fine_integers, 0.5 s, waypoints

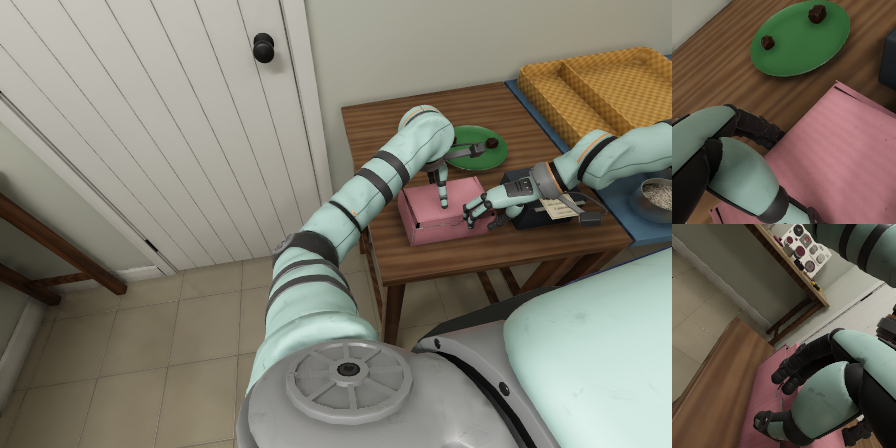R 339 -108 84, 9 22 -97, 36 90 23, 27, tips 12 20 104, 18 59 105, 3 60 105. L 451 -82 72, -36 -13 -92, -89 35 30, 81, tips 14 9 104, 18 -87 105, 3 -87 105. Base. Camera 50 226 614, 59 -11 -80, -30 -95 -9
33875,-10786,8411,5759,30157,3570,2725,1249,1964,10418,1796,5940,10509,334,5959,10518,45051,-8151,7186,15986,-22418,-1487,8060,1355,869,10387,1761,-8656,10501,304,-8712,10531,0,0,0

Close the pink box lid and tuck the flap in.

32249,-14276,8600,7729,28261,7010,2958,1260,1830,10414,1794,6049,10508,330,6067,10516,44863,-8042,6403,16171,-23443,464,8060,1155,969,10387,1757,-8768,10539,308,-8753,10527,-3,15,0
